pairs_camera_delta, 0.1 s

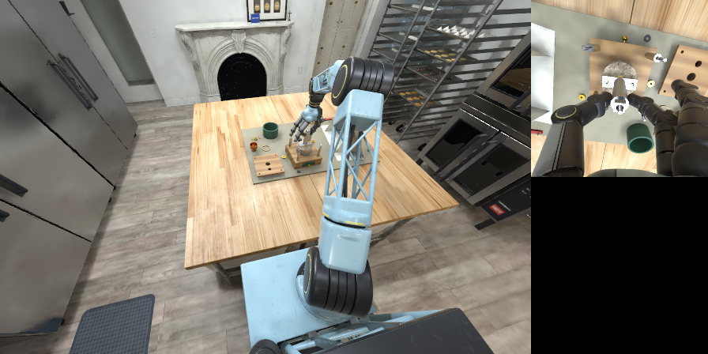R 260 -273 1090, -1 63 77, -94 27 -23, 23, tips 0 -24 176, 30 94 176, 0 22 178, -30 96 176. Base. Camera 1794, 0 -64 -77

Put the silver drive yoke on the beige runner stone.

position x=+0 y=+1 z=+2 grip=-15 thumb thumb_x=+0 thumb_y=+13 thumb_z=-4 index index_x=+0 index_y=+0 index_z=+0 middle middle_x=+0 middle_y=-21 middle_z=-8 ring ring_x=+0 ring_y=+0 ring_z=+0 | base forward=+0 left=+0 turn_left=+0.0
